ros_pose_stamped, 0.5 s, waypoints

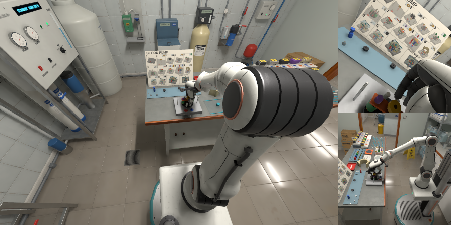R 618 -66 85, 6 0 -100, 100 1 6, 17, tips 22 39 155, 24 93 157, 9 62 105, -14 57 94, -31 56 85. Base. Camera 17 147 671, 63 -7 -77, -11 -99 0
pose: {position: {x: 0.6184, y: -0.0660, z: 0.0846}, orientation: {x: 0.704, y: 0.710, z: 0.020, w: 0.022}}
gripper: {position: 0.0175}
thumb: {thumb_x: 0.0220, thumb_y: 0.0387, thumb_z: 0.1546}
index: {index_x: 0.0243, index_y: 0.0932, index_z: 0.1566}
middle: {middle_x: 0.0086, middle_y: 0.0616, middle_z: 0.1055}
ring: {ring_x: -0.0140, ring_y: 0.0568, ring_z: 0.0939}
little: {little_x: -0.0305, little_y: 0.0555, little_z: 0.0846}
base: {forward: 0.0000, left: 0.0000, turn_left: 0.000}

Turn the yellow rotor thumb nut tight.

pose: {position: {x: 0.6016, y: -0.0598, z: 0.0850}, orientation: {x: 0.704, y: 0.710, z: 0.021, w: 0.024}}
gripper: {position: 0.0156}
thumb: {thumb_x: 0.0250, thumb_y: 0.0399, thumb_z: 0.1545}
index: {index_x: 0.0239, index_y: 0.0921, index_z: 0.1561}
middle: {middle_x: 0.0087, middle_y: 0.0619, middle_z: 0.1049}
ring: {ring_x: -0.0141, ring_y: 0.0573, ring_z: 0.0939}
little: {little_x: -0.0300, little_y: 0.0558, little_z: 0.0841}
base: {forward: 0.0001, left: 0.0002, turn_left: 0.001}
